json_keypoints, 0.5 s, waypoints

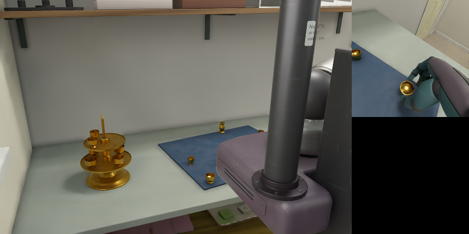R 513 -359 42, 33 10 -94, 30 -95 0, 23, tips 15 20 124, 15 74 125, 7 43 74, -10 40 66, -21 39 59. Base. Camera -417 456 569, 89 -31 -34, -33 -94 -1
{"arm": {"points": [473.7, -371.5, 155.1, 506.2, -338.4, 42.3, 519.2, -379.5, 42.3], "thumb": [15.2, 20.5, 124.2], "index": [15.2, 73.7, 125.2], "middle": [6.6, 43.4, 73.9], "ring": [-9.9, 39.8, 65.7], "little": [-21.0, 38.6, 59.3]}, "base": [0.0, 0.0, 0.000]}

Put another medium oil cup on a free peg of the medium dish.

{"arm": {"points": [473.5, -372.3, 145.5, 507.6, -344.3, 32.7, 517.5, -375.6, 32.7], "thumb": [15.3, 26.0, 124.3], "index": [15.2, 67.8, 125.2], "middle": [6.6, 43.4, 74.0], "ring": [-9.9, 39.9, 65.9], "little": [-20.7, 38.6, 59.3]}, "base": [-0.2, 0.1, 0.000]}
